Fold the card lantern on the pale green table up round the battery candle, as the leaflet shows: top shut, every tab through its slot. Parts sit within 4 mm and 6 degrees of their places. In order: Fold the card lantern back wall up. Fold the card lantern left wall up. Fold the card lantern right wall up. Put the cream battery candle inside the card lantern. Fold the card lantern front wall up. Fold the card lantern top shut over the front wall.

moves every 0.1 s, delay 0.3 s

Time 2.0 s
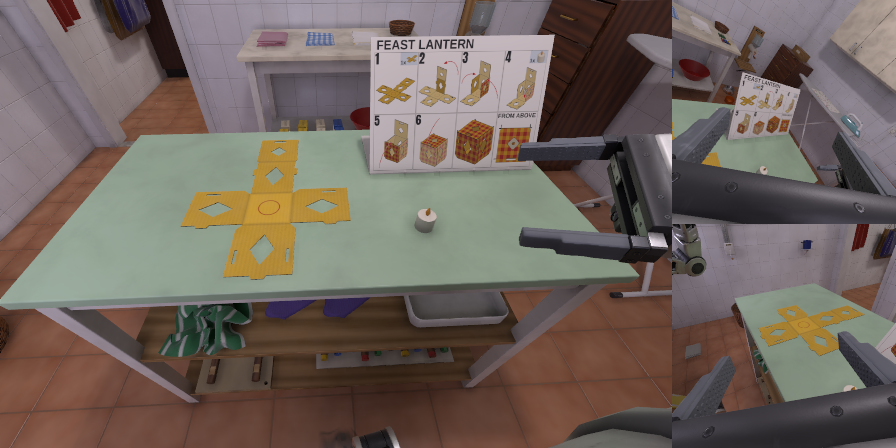C546 R553548310410526536531481593110e603588243 L473496325564516575574461445110e402549275

hold
R492500506497501500500 L498506503499498502500
R481500516493503500496 L494515508497494504500
R470500525490505500500 L490524512494490506500
R463500530487506501497 L487529515493488508500
R459500533485506501500 L486532516492487509500
R458499534485506501500 L486533516492487509500
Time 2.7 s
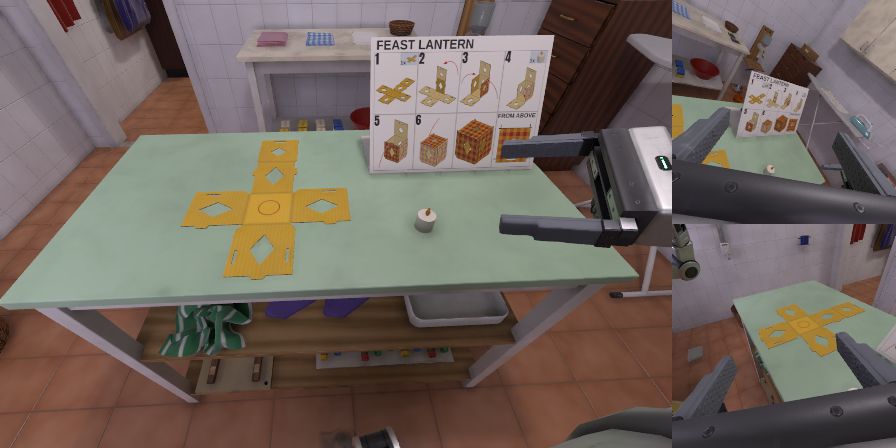C546 R547548314411529536534487593106e605586246 L471500328559521578578462451110e401549274

R459499533486507501500e511466551 L486531515493488508500
R462500532486507500500e500472552 L487530514493488508500
R462500532486506500495e487482553 L487530514493488508500
R462500532486506501500e472493552 L487529514493488508500
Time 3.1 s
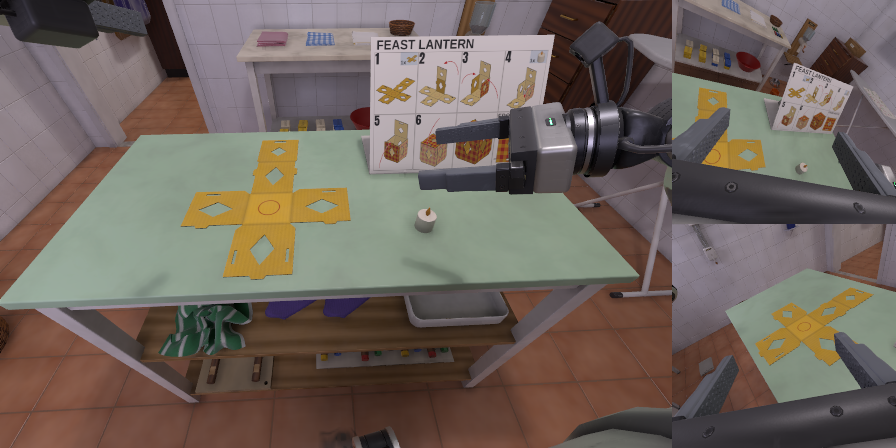C546 R530548328414536537542507591103e614575263 L466513334540536584590468471110e399548273

R460500532486507501497e461500550 L486530514492487508500
R459499533486507501500e455501547 L486531513492487509500
R458499533486507501500 L486531513492487509500
R457499533485506500500 L486531514492487509500
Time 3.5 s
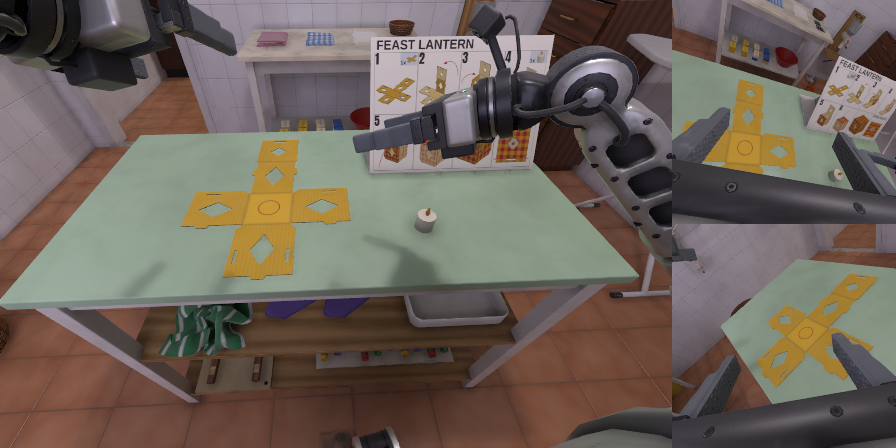C546 R514548342417543536549525583095e608567285 L460526340520549585597477490110e400548273

R457499533485506500495 L486531514493487509500e504494505
R457500533485507500500 L486531513493487509500e500486504
R464500528488506501500 L487526510494489507500e498483503
R480500515493503500500 L493514505496494503500
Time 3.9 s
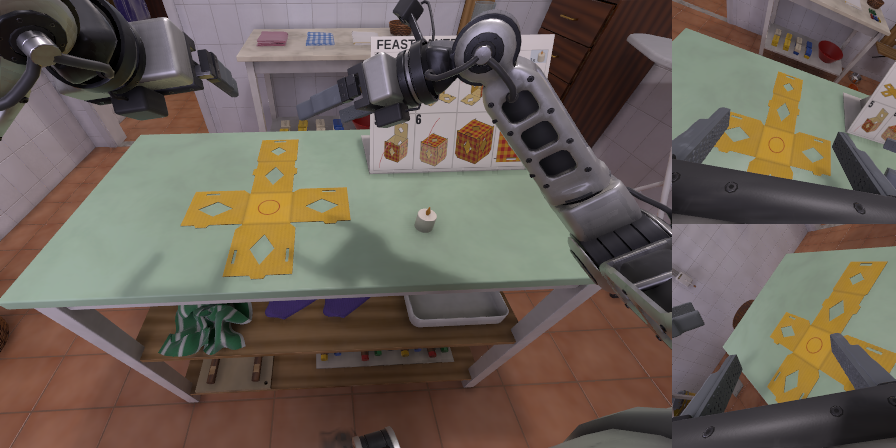C546 R496548356420550533556542571090e589566303 L454539346496560580599491511110e402548276

R494499504498501500500
R499499500
hold
Re503498500 L500500501
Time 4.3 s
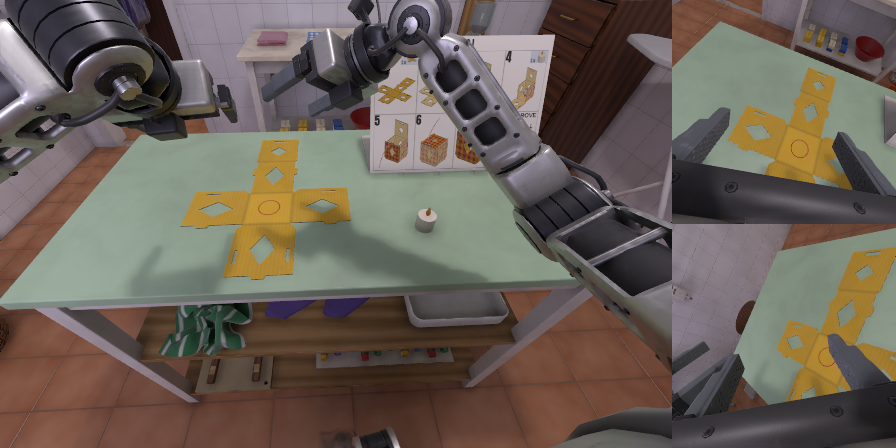C546 R484548365422555531561552560090e573561312 L450548349482564574597500524110e402543277

Re512488502
Re520480503
Re522475503
Re520473503
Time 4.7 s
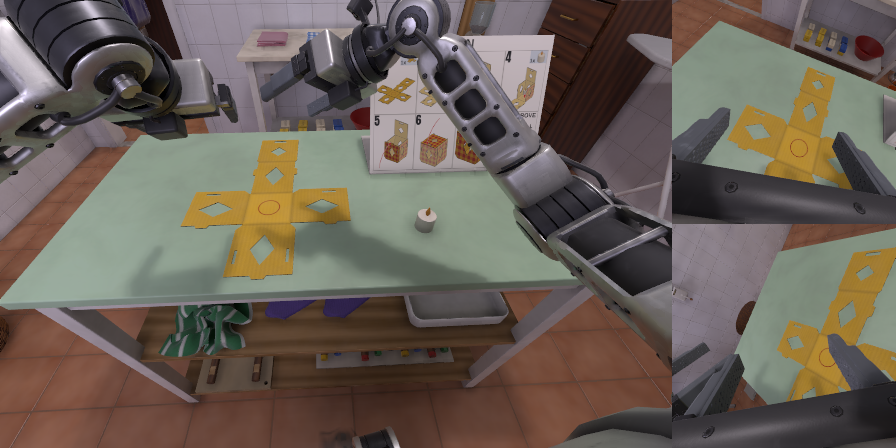C546 R484548365422554531560552561090e573561312 L450548350482564574597500524110e402543277

Re518473502
Re515474501
Re514473500
Re511473500
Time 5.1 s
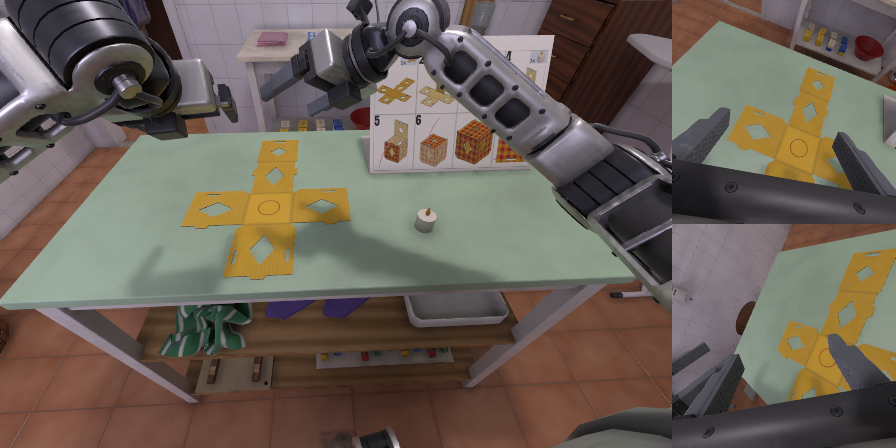C546 R484548365422554531561552561090e581551314 L450548350482564574597500524110e402543277

Re508474500
Re508473499
R500500499e507472499
Re504473498 Le500500500
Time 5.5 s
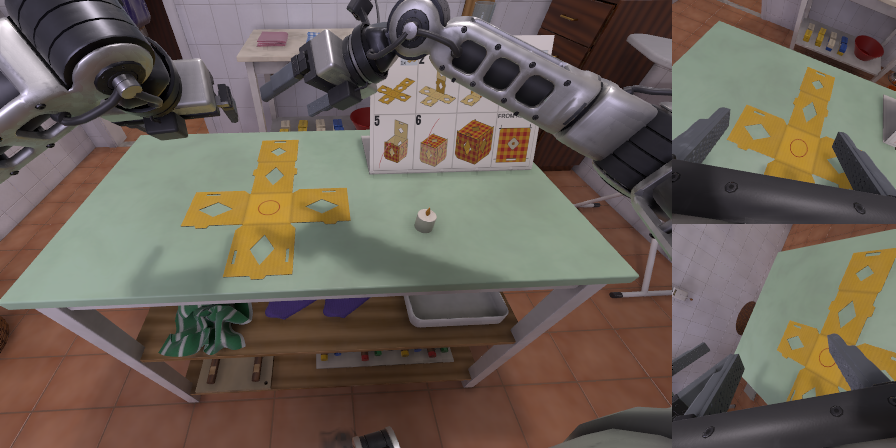C546 R484548365422554532561552561090e587540314 L450548350482564574597500524110e402543277

Re503479498
R500501500
hold
hold
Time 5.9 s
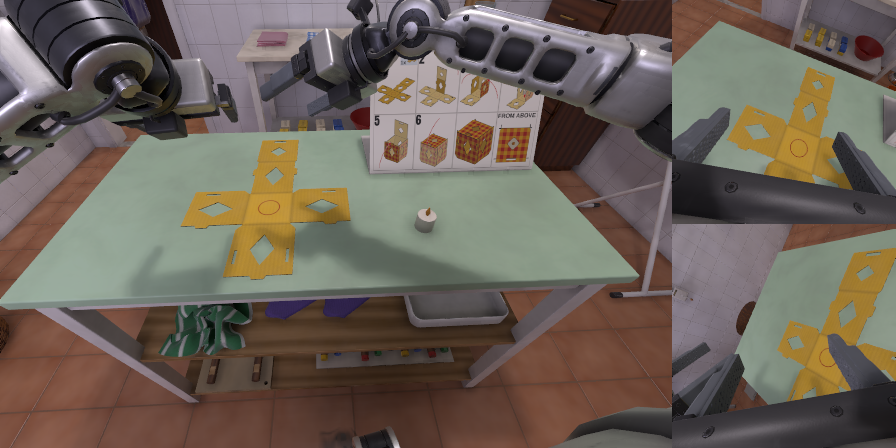C546 R484548365422554532561552561090e590528313 L450548350482564574597500524110e402543277

Le497492499
Le493479498
Le490470496
L500500500e489467494
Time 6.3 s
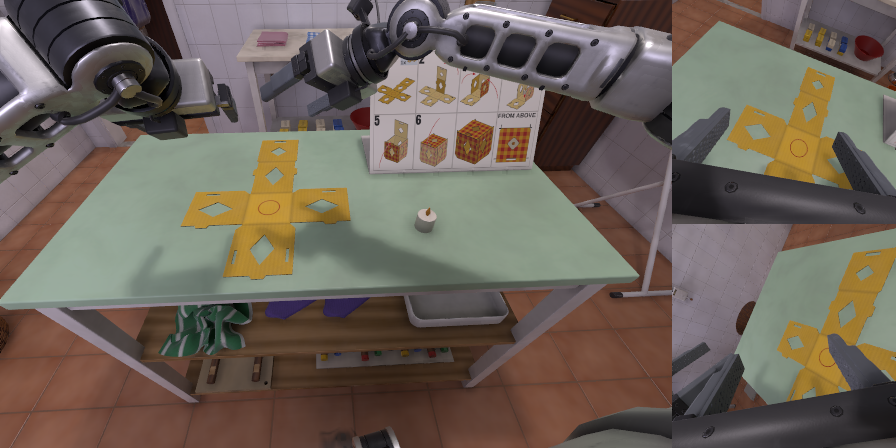C546 R484548365422554531561552561090e590526313 L450548350482564574597500524110e402543277

Re500500500 Le492466494
Le496467495
Le497468494
Le499468494
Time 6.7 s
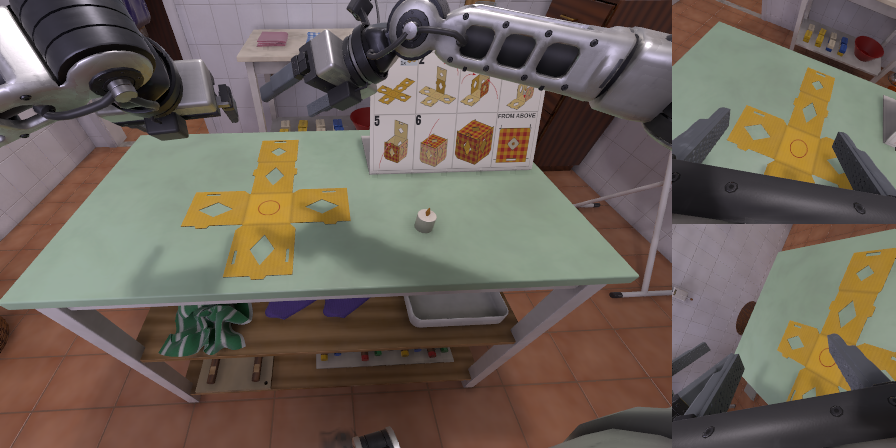C546 R484548365422554531560552561090e590526313 L450548350482564575597500524110e399533276

L500500499e500468493
Le503467493
Le503476495
L500500500
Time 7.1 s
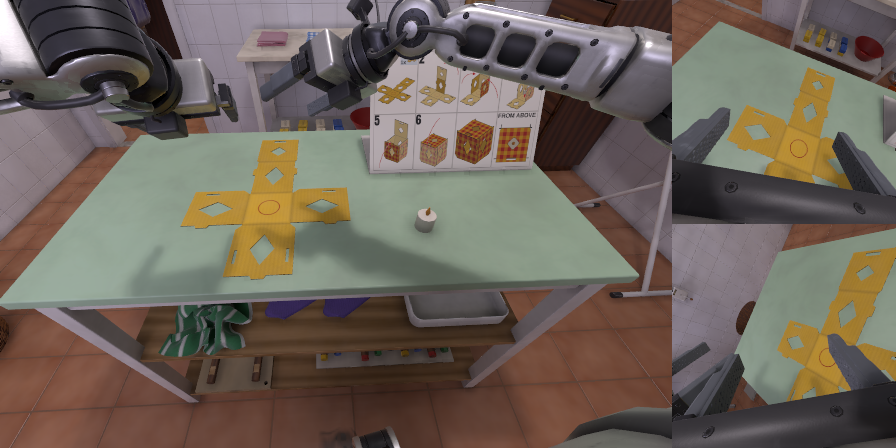C546 R484548365422554531560552561090e590526313 L450548350482564575597500524110e397518273

hold
hold
hold
hold
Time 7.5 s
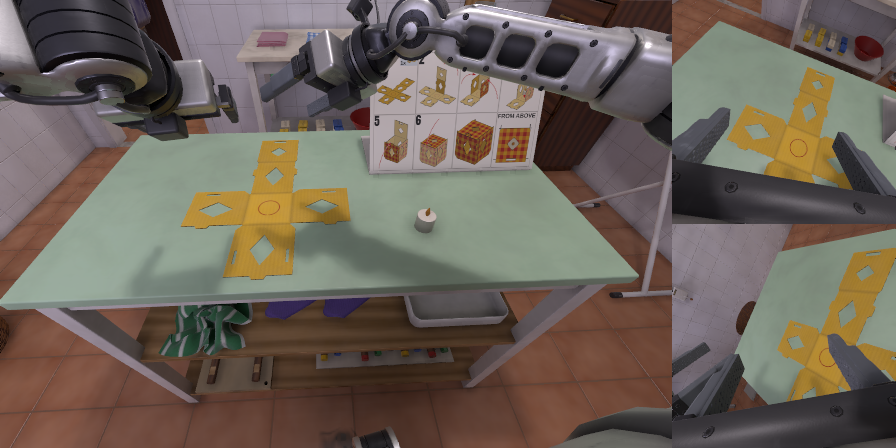C546 R484548365422554531560552561090e590526313 L450548350482564575597500524110e398509271

R500503500e500501500 L500503500e500503500
R500509500e500507500 L500510500e500509500
R500517500e500515500 L500518500e500516500
R500523501e500521500 L500523500e500521500
R500527500e500524500 L500526500e500524501
R500523500e500521500 L500522500e500522500
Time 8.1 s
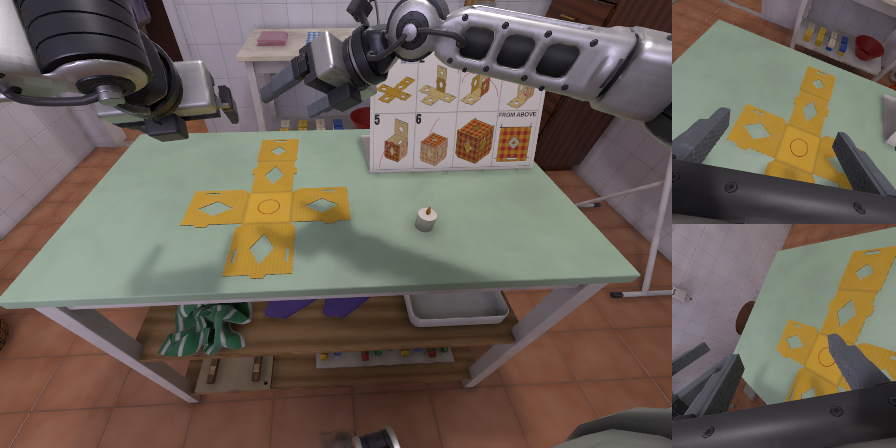C546 R484549365422554531561552561090e590525313 L450548350482564574597500524110e398509271

R500520500e500521500 L500521500e500521500
R500519500e500521500 L500520500e500520500
R500521500e500520500 L500520500e500520500
R500520500e500520500 L500520500e500520500
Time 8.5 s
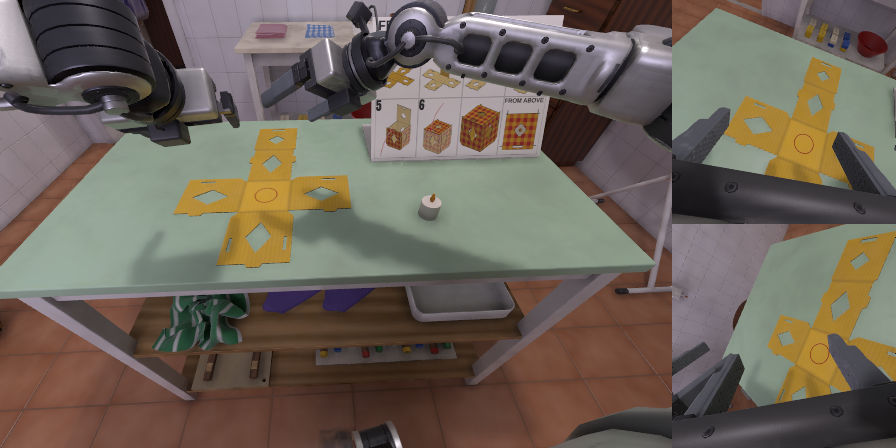C546 R484550365422554531560552561090e590526313 L450550349482564574597500524110e398510271

R500520500e500520500 L500520500e500520500
R500519500e500519500 L500519500e500519500
R500518500e500518500 L500519500e500519500
R500515500e500517500 L500516500e500517499
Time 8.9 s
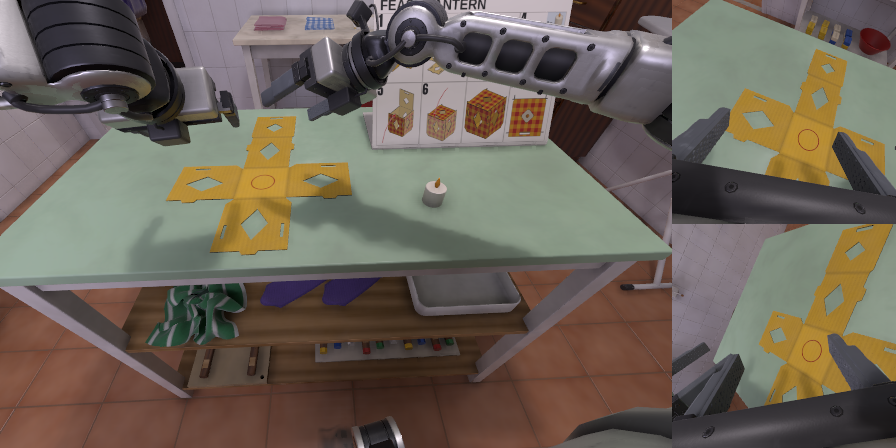C546 R484550365422554531560552561090e590526313 L450550350482564574597500524110e398510271

R500509500e500513500 L500509500e501513499
R500503500 L500502500
hold
hold
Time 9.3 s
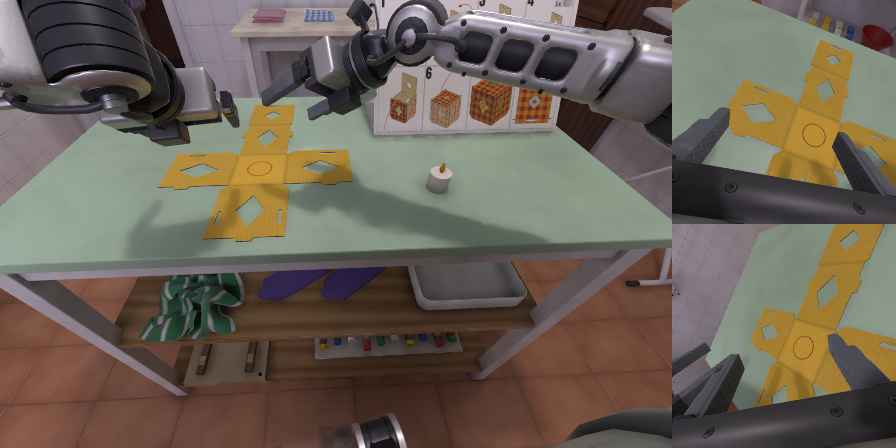C546 R484549365422554531560552561090e590525313 L450549350482564574597500524110e398510271

hold
hold
B500500503
B500500512
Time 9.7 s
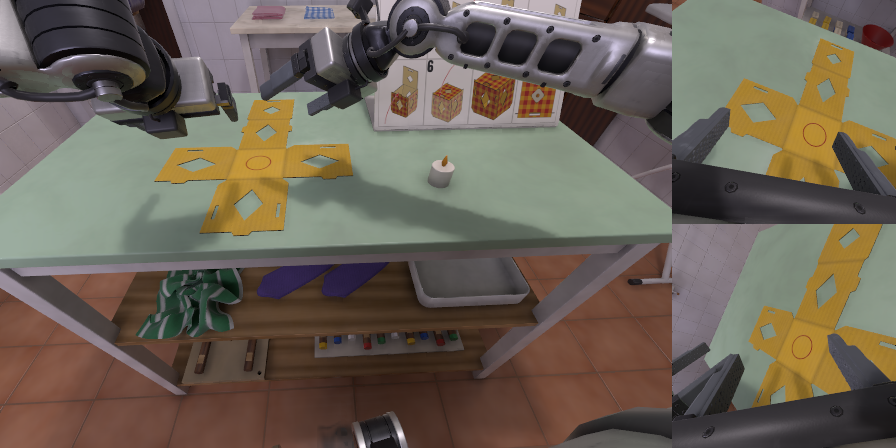C546 R484548365422554531560552561090e590525313 L450548350482564574597500524110e398509271

B500500526
R499500500 B500500539
L499500499 B500500551
R499500500 L499500499 B500500561
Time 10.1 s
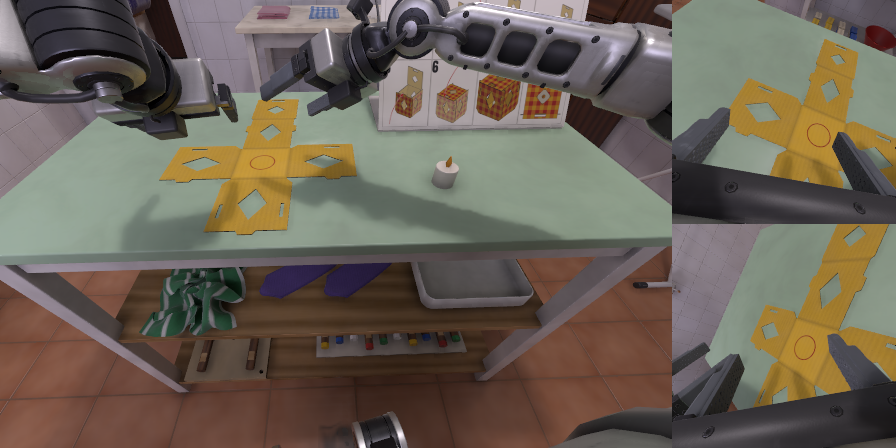C546 R484548365422554531560552561090e590525312 L450548350482564574597500524110e399509272

B500500568
R499500499 L499500500 B500500573
B500500576
R499500500 B500500577
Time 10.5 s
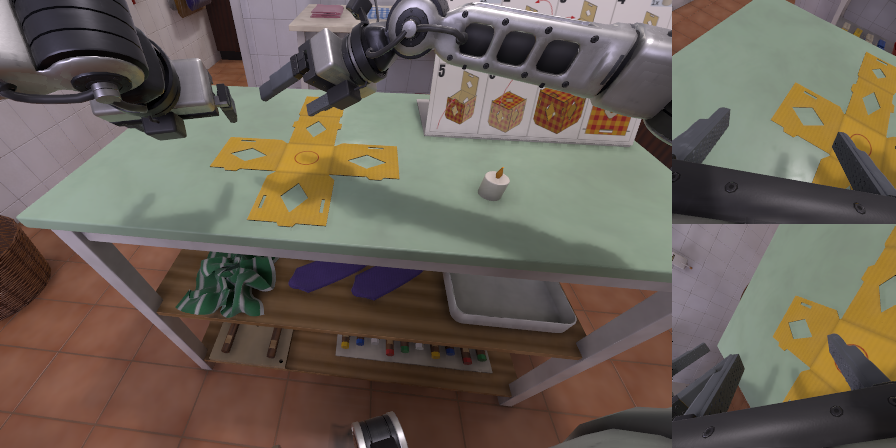C546 R484548365422554531560552561090e592525311 L449548349482564574597500524110e399509274

B500500574
R500500500 B500500568
B500500561
B500500551
